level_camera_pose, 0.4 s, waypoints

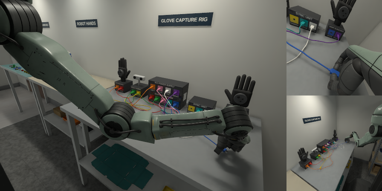R 331 448 467, -9 98 16, 84 -1 54, 4, tips 23 39 129, 24 69 131, 8 54 75, -14 52 67. Base. Camera 467, 0 40 92, 100 -1 0
R583612367491598516584499554004t500500500i500500500m500500500r500500500 B500500500

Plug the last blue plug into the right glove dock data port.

R584614369488598513567498575000t502520489i504481488
